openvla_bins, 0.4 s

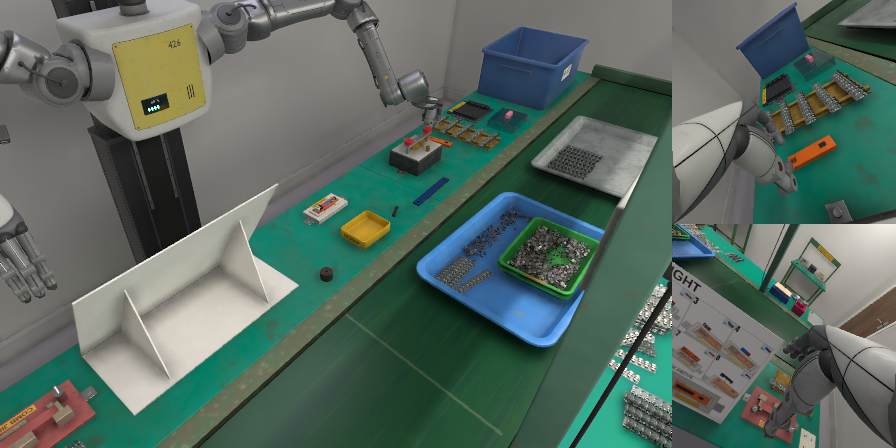R -474 64 722, 0 78 63, 76 41 -51, 104, tips 9 -10 133, 25 112 135, 7 113 135, -11 113 131. L 327 -318 1607, 9 77 63, -55 57 -61, 15, tips 16 -29 122, 18 -73 124, 7 -47 80, -11 -44 71. Base. Camera 1552, 0 -78 -62

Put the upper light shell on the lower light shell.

128 128 128 128 128 128 255 128 128 128 128 128 128 128 128 128 128 128 128 137 137 127 130 126 127 37 128 128 128 128 128 128 128 128 128 128 128 128 128 128 128
